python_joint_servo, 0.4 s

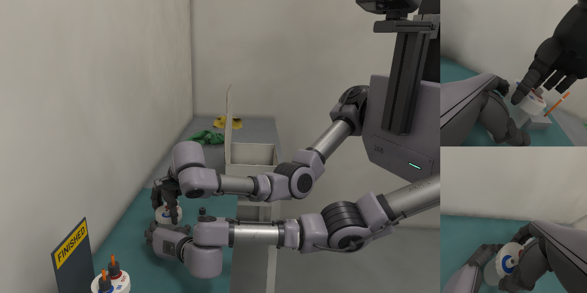R joints 52 -19 54 -49 -97 71, 667 -184 110, 1 0 -100, 39 -92 0, 67, tips 13 2 124, 24 83 125, 5 86 126, -12 42 56, -28 40 51. L joints 47 -21 43 59 -52 -1, 654 -182 64, -23 -93 -30, -97 25 -5, 78, tips 15 0 124, 25 -94 126, 5 -93 126, -15 -94 122, -38 -93 108. Torso joints 406. Base. Camera 732 624 594, -25 -91 -33, -96 27 0
right.servo_j([0.914, -0.335, 0.943, -0.852, -1.695, 1.235])
right.gripper.move(0.067)
right.move_thumb(0.013, 0.002, 0.124)
right.move_index(0.024, 0.083, 0.125)
right.move_middle(0.005, 0.086, 0.126)
right.move_ring(-0.012, 0.042, 0.056)
right.move_little(-0.028, 0.040, 0.051)
left.servo_j([0.820, -0.366, 0.752, 1.027, -0.912, -0.013])
left.gripper.move(0.078)
left.move_thumb(0.015, 0.000, 0.124)
left.move_index(0.025, -0.094, 0.126)
left.move_middle(0.005, -0.093, 0.126)
left.move_ring(-0.015, -0.094, 0.122)
left.move_little(-0.038, -0.093, 0.108)
torso.move(0.406)
base.move(0.000, 0.000, 0.000)

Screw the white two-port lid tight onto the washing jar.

right.servo_j([0.917, -0.336, 0.936, -0.851, -1.695, 1.236])
right.gripper.move(0.076)
right.move_thumb(0.013, -0.003, 0.124)
right.move_index(0.025, 0.090, 0.125)
right.move_middle(0.005, 0.093, 0.126)
right.move_ring(-0.012, 0.042, 0.057)
right.move_little(-0.028, 0.040, 0.052)
left.gripper.move(0.079)
left.move_thumb(0.015, 0.000, 0.125)
left.move_middle(0.005, -0.094, 0.126)
left.move_ring(-0.015, -0.093, 0.122)
